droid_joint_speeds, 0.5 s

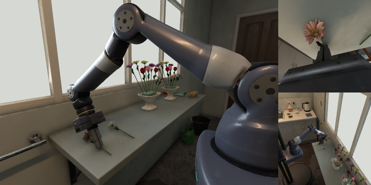R joints 1 68 60 7 82 11, 526 14 19, -49 13 -86, -26 -97 0, 2. Torso joints 539. Base. Camera 205 390 324, 36 -91 -21, -93 -37 0

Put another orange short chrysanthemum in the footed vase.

[-0.02, -0.41, 0.42, -0.14, -0.37, -0.02, 0.96, 0.000, 0.000, 0.000, 0.000]
